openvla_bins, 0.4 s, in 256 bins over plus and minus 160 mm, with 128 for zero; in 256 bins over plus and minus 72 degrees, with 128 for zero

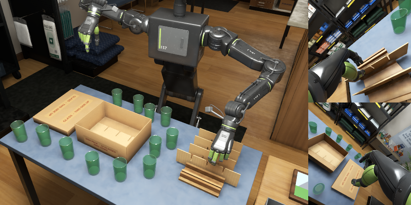R -297 -270 1317, -4 80 59, -38 54 -75, 43, tips 15 7 125, 16 86 126, 6 44 74, -10 40 66, -21 39 60. L 251 235 1142, -5 82 57, 49 -47 73, 19, tips 15 -30 124, 24 -64 126, 7 -64 125, -10 -40 66, -21 -39 59. Base. Camera 981, 3 -80 -60

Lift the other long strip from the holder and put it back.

128 128 128 128 128 128 113 128 128 128 128 128 128 128 128 128 128 128 128 128 128 128 126 148 141 127 128 129 8 128 124 128 128 134 128 128 133 128 128 128 128 128 128 128 128 128 128
